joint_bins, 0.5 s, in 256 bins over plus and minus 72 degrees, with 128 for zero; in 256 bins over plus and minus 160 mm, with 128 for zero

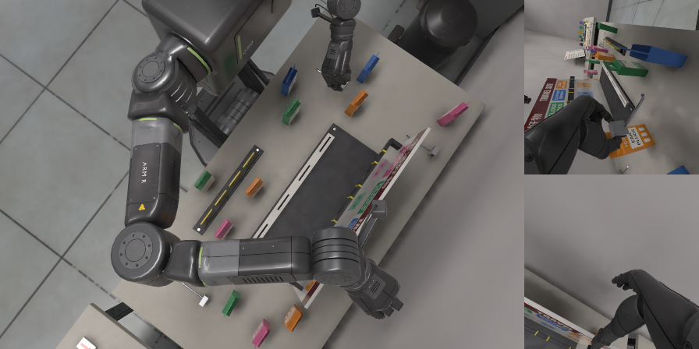R joints 112 55 -93 94 -100 76 -139, 540 -289 471, 0 0 -100, 100 0 0, 96, tips 15 -12 123, 21 106 124, 4 106 125, -13 107 122, -28 104 102. L joints 62 65 -123 137 -24 -35 26, 266 140 129, 63 -1 -77, 1 100 0, 11, tips 15 -29 124, 15 -66 125, 6 -45 63, -10 -43 56, -22 -42 51. Torso joints 392. Base. Camera 325 -340 1302, -8 11 -99, 81 59 0

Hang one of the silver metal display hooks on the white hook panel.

128 128 128 128 128 128 128 255 128 128 128 128 128 128 128 128 128 128 128 128 128 128 128 178 115 125 129 186 131 117 0 128 128 128 128 128 128 128 128 128 128 128 128 128 128 128 127 128 128 128
